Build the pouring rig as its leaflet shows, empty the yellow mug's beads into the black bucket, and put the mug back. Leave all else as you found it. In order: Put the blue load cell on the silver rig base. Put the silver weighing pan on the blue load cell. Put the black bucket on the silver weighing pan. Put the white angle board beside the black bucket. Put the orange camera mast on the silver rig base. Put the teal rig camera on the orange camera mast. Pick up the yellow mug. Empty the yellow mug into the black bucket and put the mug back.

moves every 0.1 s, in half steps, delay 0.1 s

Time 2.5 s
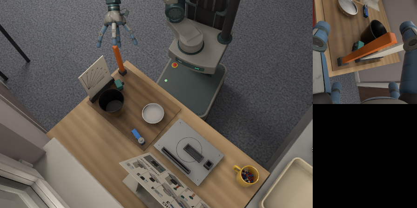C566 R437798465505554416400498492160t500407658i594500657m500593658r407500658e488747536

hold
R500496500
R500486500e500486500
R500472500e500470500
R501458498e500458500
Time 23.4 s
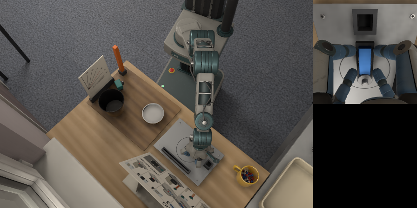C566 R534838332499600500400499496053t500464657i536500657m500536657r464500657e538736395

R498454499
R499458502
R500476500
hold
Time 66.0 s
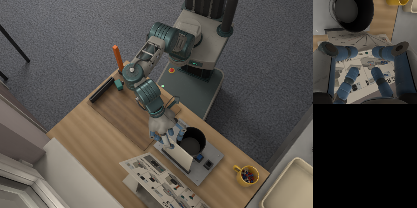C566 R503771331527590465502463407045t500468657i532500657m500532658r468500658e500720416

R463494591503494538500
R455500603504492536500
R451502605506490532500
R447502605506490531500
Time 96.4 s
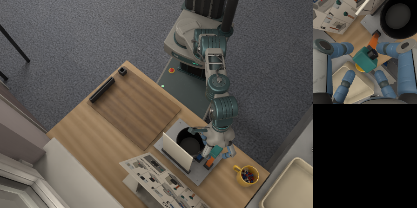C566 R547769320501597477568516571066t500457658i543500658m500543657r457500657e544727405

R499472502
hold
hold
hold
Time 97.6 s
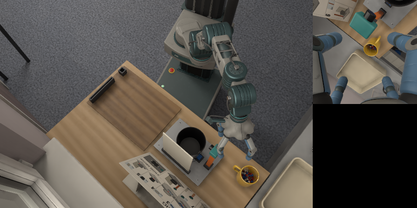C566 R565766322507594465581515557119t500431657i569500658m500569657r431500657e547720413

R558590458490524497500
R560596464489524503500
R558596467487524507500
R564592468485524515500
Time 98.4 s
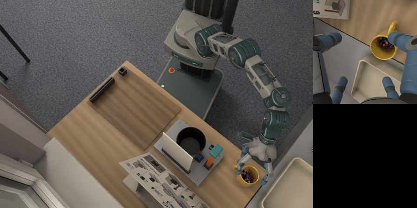C566 R589802307481584450591534523120t500431657i569500658m500570658r431500657e575737405

R513550498489510517500
R503530499
R500510500496502503500
hold
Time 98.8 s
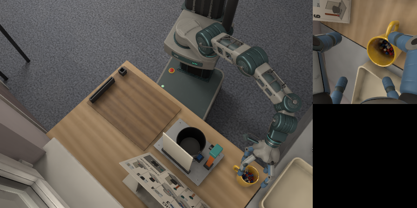C566 R591810306470579446589543515120t500431657i569500658m500570658r431500657e585748403

R502500501
hold
hold
R498520499
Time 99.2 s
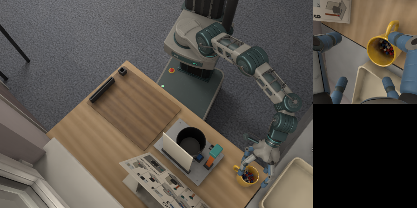C566 R591810306470579446589544514120t500431657i569500658m500570658r431500657e586748404

R500540500
R498554499
R499558502
R499560502
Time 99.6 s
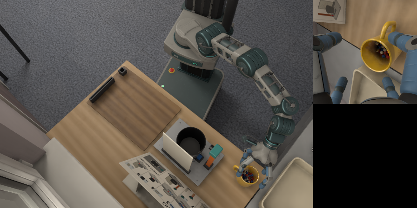C566 R591818306470579446589544514120t500431657i569500658m500570658r431500657e586750403

R502560501
R502556501502500501500
R500548500
R500538500
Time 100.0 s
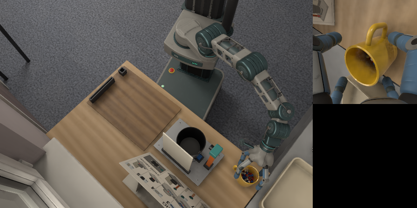C566 R591830307470579447589544515120t500431657i569500658m500570658r431500657e586754401

R499528502
R499516502
hold
hold
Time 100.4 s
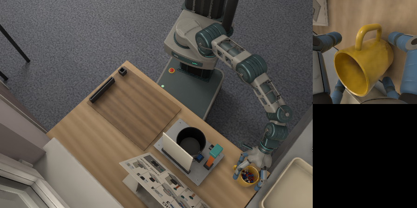C566 R591836307470579447589544515120t500431657i569500658m500570658r431500657e587758400

hold
Rt500506500i496500500m500495500r505500500
hold
Rt500505500i496500500m500495500r505500500
Rt500505500i496500500m500495500r505500500
Rt500505500i496500500m500495500r505500500
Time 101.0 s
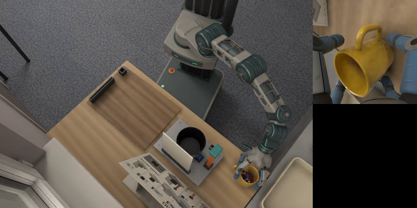C566 R591835307470579447589544515109t500437657i566500658m500565658r435500657e587758400

Rt500505500i496500500m500495500r505500500
Rt500505500i495500500m500495500r505500500
R500500500t500505500i495500500m500495500r505500500
Rt500505500i495500500m500495500r505500500
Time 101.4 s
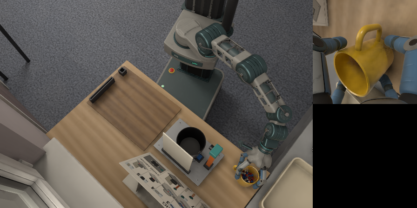C566 R591835307470579447589544515097t500443657i561500658m500559658r441500657e587758400

Rt500505500i495500500m500495500r505500500
Rt500499500i495500500m500495500r501500500
Rt500499500i495500500m500495500
Ri495500500m500500499r499500500
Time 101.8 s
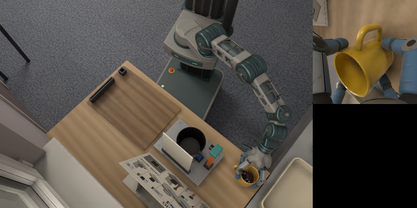C566 R591835307470579447589544515091t500445657i555500658m500555658r444500657e587758400

Ri495500500m500501500
Ri495500500
Rt500505499i492500498m500492499r509500499
Rt500516497i477500494m500475495r524500496
Rt500525494i463500488m500462489r538500490
Rt500526494i460500486m500460487r540500488
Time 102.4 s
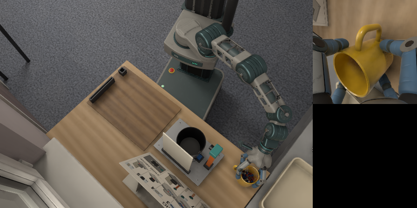C566 R591836307470579447589544515086t500447656i550500657m500552657r446500657e587758400

Rr538500489
R498492499r537500489
R499476497e505492507
R498464499
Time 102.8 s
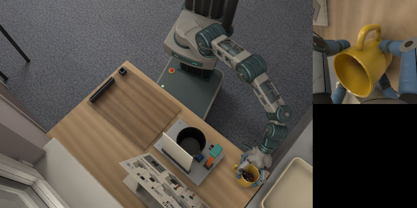C566 R591835307470579447589544515081t500450656i548500657m500550657r449500656e586757400

R502462501
R501468503
hold
hold
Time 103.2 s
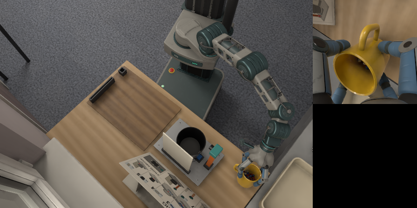C566 R591828307470579447589544515079t500450656i547500657m500548657r449500656e587754402

hold
R500496500m501465487
Rm501465487
Rm501465487
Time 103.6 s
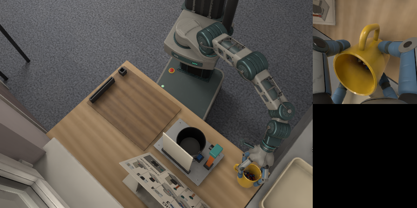C566 R591828307470579447589544515079t500450656i547500657m500548657r449500656e587754402

R498494504i465500487m501465488
R493472510506500497500
R484448521514498494500m501465488
R464436542518496491500m501465487
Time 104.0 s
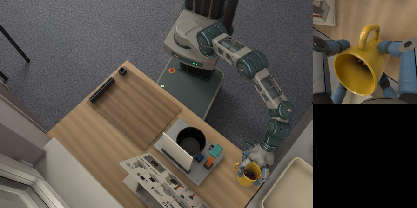C566 R591825308471581449589542516079t500450656i547500657m500548657r449500656e586752402

R445438566518494491500m501465487
R432444582515494492500m501465487r535499489
R429448587514492494500i465499487m502465488
R431450588513492493500i465499487m502465488
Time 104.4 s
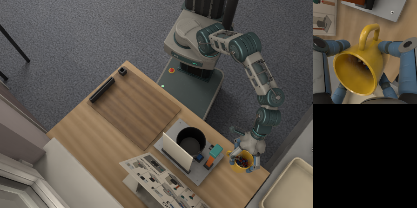C566 R580813321478587457590535524079t500450656i547500657m500548657r449500656e575732409

R434446587512492490500i465499486m502465487r535499489e440428579
R437440589513494489500i465499486m502465487r535499489
R443438590514496487500i465499487m502465488r535499490
R444440588515498485500i465499487m502465488r535499490
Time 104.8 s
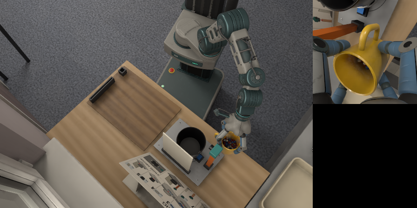C566 R567802339486592463591527532079t500450656i547500657m500548657r449500656e563717426

R441444586518498483500i465499487m502465488r535499489
R435458572523498478500i465499487m502465488r536499489
R428476550527498474500i465499487m502465488r536499489
R428502516529498470500i465499487m502465488r536499489
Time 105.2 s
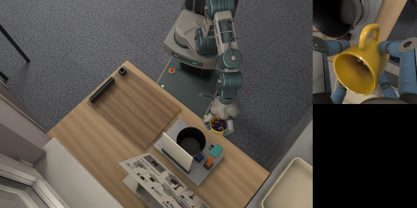C566 R555793355499597474593510535079t500450656i547500657m500548657r449500657e551710441

R434518492527498471500i465499487m502465488r536499489
R443514492522498475500i465499487m502465488r536499489
R457502504516498479500i465499487m502465488r536499489
R475494509i465499487m502465488r536498489
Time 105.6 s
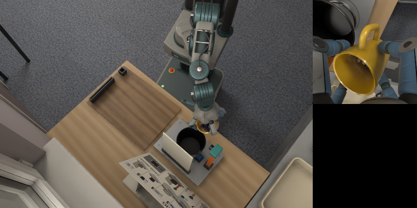C566 R543795356517598491592487536079t500450656i547500657m500548657r449500657e538712431

R490496506503498495500i465498487m502465488r536498489
Ri465498487m502465488r536498489
Ri465498487m502465488r536498489
Ri465498487m502465488r536498489
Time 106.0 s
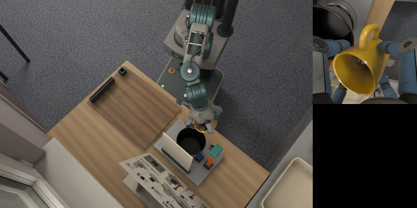C566 R541795357521597493591483537079t500450656i547500657m500548657r449500657e534712429

Ri465498487m503465488r536498489
Ri465498487m503465488r536498489
R500498500501502498500i465498487m503465488r536498489
R501498498504506497500i465498487m503465488r536498489
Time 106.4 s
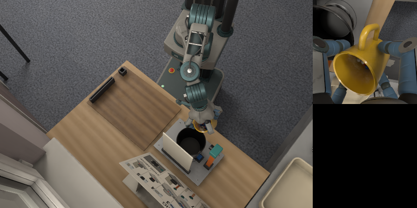C566 R541795357521597493591482537079t500450656i547500657m500548657r449500657e534712429

R504498493507514495500t500522495i465498487m503465488r536498489
R507496488512522490500i465498487m503465488r536498489
R508496484516526486500i465498487m503465488r536498489
R507496483517528484500i465498487m503465488r535498489
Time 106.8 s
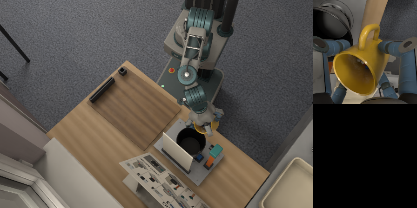C566 R542795355525597497594476524079t500450656i547500657m500548657r449500657e532713425

R507498483517530484500i465498487m503465488r535498489
R506496485516530483500i465498486m503465487r535498489
R504496484517530482500i464498486m503465487r535498489
R502498483517530482500i464498486m503465487r535498489
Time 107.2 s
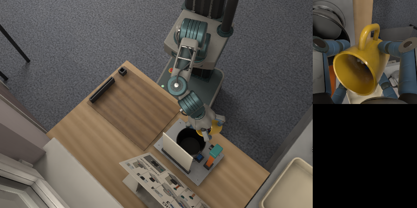C566 R544794352535593502593465501079t500450656i547500657m500548657r449500657e525717416

R499498484516530479500i464498486m503465487r535498489
R501498485516530479500i464498486m503465487r535498489
R498496487516530479500i464498486m503465487r535497489
R499496488514528478500i464497486m503466487r535497489
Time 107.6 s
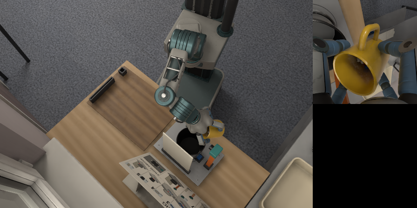C566 R545794348548588503586454476079t500450656i547500657m500548657r449500657e517723408

R499496488511526479500i464497486m503466487r535497489
R497496489511524479500i464497486m503466487r535497489e460514490
R496498491511524479500i464497487m503466488r535497490e459508496
R493498492510524481500i464497487m503466488r535497490e466506500
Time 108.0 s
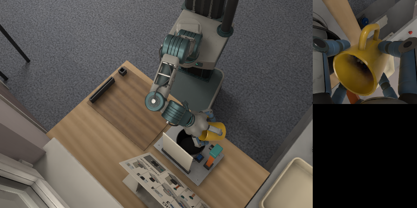C566 R545793346560580500572446457079t500450656i546500657m500548657r449500657e509726405

R495498493508522481500i464497486m503466488r535497489
R497498494508520481500i464497486m503466488r535497489
R494498494508520481500i464497486m503466488r535497489
R491498495507518483500i464497486m503466488r535497489
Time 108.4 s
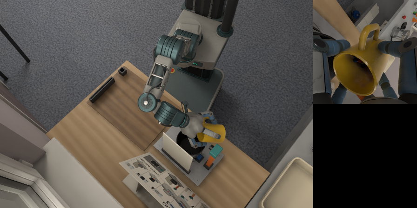C566 R544793344570571494556440443079t500450656i546500657m500548657r449500657e504727405

R493498496505518482500i464497486m503466488r535497489
R492500498505516482500i464497486m503466488r535497489
R492500498504516484500i464497486m503466488r535497489
R489502499504516484500t500523494i464497486m503466488r535497489
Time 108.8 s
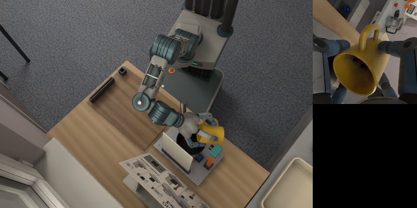C566 R543793343577563488541437434079t500450656i546500657m500548657r449500657e500728406

R491500500504516484500i464497486m503466488r535497489
R491500500504516484500i464497486m503466488r535497489
R491500500503514486500i464497486m503466488r535497489
R491502500501514485500i464497486m503466488r535497490
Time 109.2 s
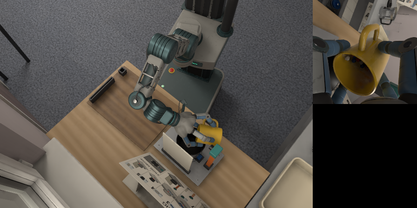C566 R541793342581555480526435428079t500450656i546500657m500548657r449500657e497728407

R491502500501514485500i464497486m503466488r535497490
R489500499501512485500i464497486m503466488r535497490
R491498500503512486500i464497486m503466488r535497490
R491498500501512485500i464497486m503466488r535497490
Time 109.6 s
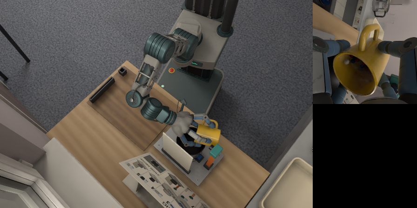C566 R540794342584546473512434426079t500450656i546500657m500548657r449500657e494729408

R491498500500512487500i464497486m503466488r535496490
R490498497500512487500i464497486m503466488r535496490
R492496498500512487500i464497486m503466488r535496490
R492496498500512487500i464496486m503466488r535496490
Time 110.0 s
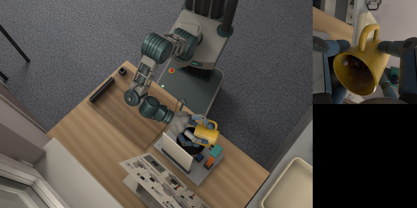C566 R538793341586538466499434425079t500450656i546500657m500548657r449500657e491730408

R492494498500512487500t500527493i461500485m500461486r540500487
R490494497499510486500
R492492498499510486500
R493492496498510487500
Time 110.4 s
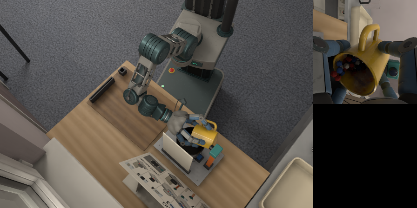C566 R536792340586530459487434426079t500450656i546500657m500548657r449500657e489731409

R493492496498510487500
R491492495498512487500
R489492494499512486500
R491490495497510485500e476506499
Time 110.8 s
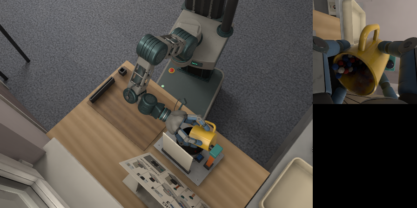C566 R534791339584521451475435428079t500450656i546500657m500548657r449500657e487732409

R491488495496510486500e467504498
R487488495496510486500e465504502
R487488495496510486500e466508505
R488490496496510486500e467512507
